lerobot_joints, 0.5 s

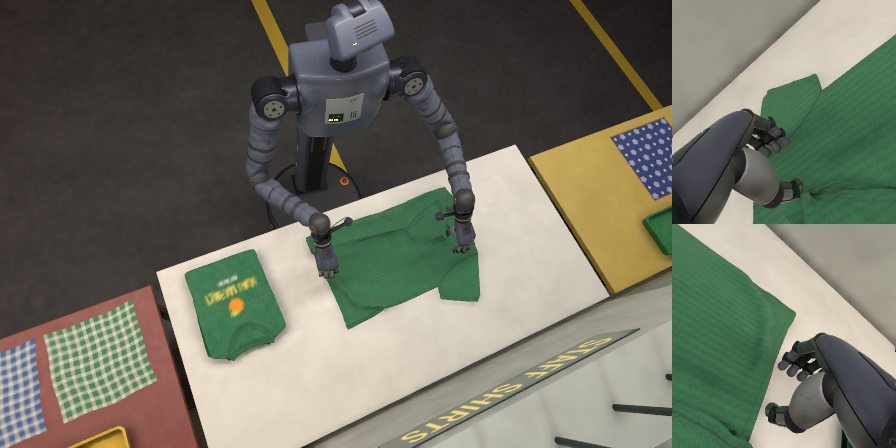R joints 15 16 -29 105 8 -81 26, 510 -124 95, -7 0 -100, 99 11 -7, 44, tips 15 17 124, 21 76 125, 4 76 125, -12 76 122, -27 79 109. L joints 13 38 -12 95 28 -69 22, 544 366 94, -8 -1 -100, -99 -14 8, 44, tips 15 -17 124, 21 -76 125, 4 -76 126, -12 -77 121, -28 -79 109. Torso joints 811. Base. Camera 865 -364 1584, -31 19 -93, 27 96 11
{"right_j1.pos": 15.0, "right_j2.pos": 15.9, "right_j3.pos": -28.6, "right_j4.pos": 105.5, "right_j5.pos": 8.0, "right_j6.pos": -80.6, "right_j7.pos": 25.9, "right_grip.pos": 46, "right_thumb_x.pos": 14.8, "right_thumb_y.pos": 17.1, "right_thumb_z.pos": 124.1, "right_index_x.pos": 21.4, "right_index_y.pos": 76.3, "right_index_z.pos": 125.3, "right_middle_x.pos": 4.0, "right_middle_y.pos": 75.9, "right_middle_z.pos": 124.9, "right_ring_x.pos": -12.4, "right_ring_y.pos": 76.4, "right_ring_z.pos": 121.7, "right_little_x.pos": -27.2, "right_little_y.pos": 78.8, "right_little_z.pos": 109.0, "left_j1.pos": 13.4, "left_j2.pos": 38.1, "left_j3.pos": -12.4, "left_j4.pos": 95.0, "left_j5.pos": 28.2, "left_j6.pos": -68.9, "left_j7.pos": 22.2, "left_grip.pos": 46, "left_thumb_x.pos": 15.4, "left_thumb_y.pos": -16.9, "left_thumb_z.pos": 124.5, "left_index_x.pos": 21.3, "left_index_y.pos": -76.4, "left_index_z.pos": 125.1, "left_middle_x.pos": 4.1, "left_middle_y.pos": -76.2, "left_middle_z.pos": 125.6, "left_ring_x.pos": -12.4, "left_ring_y.pos": -76.8, "left_ring_z.pos": 121.5, "left_little_x.pos": -27.9, "left_little_y.pos": -78.5, "left_little_z.pos": 108.9, "t1.pos": 811.5, "forward.pos": 0.0, "left.pos": 0.0, "turn_left.pos": 0.0}

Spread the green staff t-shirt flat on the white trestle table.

{"right_j1.pos": 22.3, "right_j2.pos": 12.5, "right_j3.pos": -28.9, "right_j4.pos": 94.4, "right_j5.pos": 7.8, "right_j6.pos": -75.6, "right_j7.pos": 24.0, "right_grip.pos": 46, "right_thumb_x.pos": 14.7, "right_thumb_y.pos": 16.9, "right_thumb_z.pos": 124.6, "right_index_x.pos": 20.8, "right_index_y.pos": 76.9, "right_index_z.pos": 124.9, "right_middle_x.pos": 3.9, "right_middle_y.pos": 76.0, "right_middle_z.pos": 124.9, "right_ring_x.pos": -12.4, "right_ring_y.pos": 76.4, "right_ring_z.pos": 121.6, "right_little_x.pos": -27.2, "right_little_y.pos": 79.0, "right_little_z.pos": 109.0, "left_j1.pos": 19.9, "left_j2.pos": 35.8, "left_j3.pos": -14.3, "left_j4.pos": 86.9, "left_j5.pos": 27.9, "left_j6.pos": -64.9, "left_j7.pos": 18.3, "left_grip.pos": 46, "left_thumb_x.pos": 15.3, "left_thumb_y.pos": -17.1, "left_thumb_z.pos": 124.5, "left_index_x.pos": 21.3, "left_index_y.pos": -76.3, "left_index_z.pos": 125.1, "left_middle_x.pos": 4.1, "left_middle_y.pos": -76.4, "left_middle_z.pos": 125.6, "left_ring_x.pos": -12.3, "left_ring_y.pos": -76.8, "left_ring_z.pos": 121.5, "left_little_x.pos": -27.9, "left_little_y.pos": -78.6, "left_little_z.pos": 108.9, "t1.pos": 811.5, "forward.pos": 0.1, "left.pos": 0.0, "turn_left.pos": 0.0}
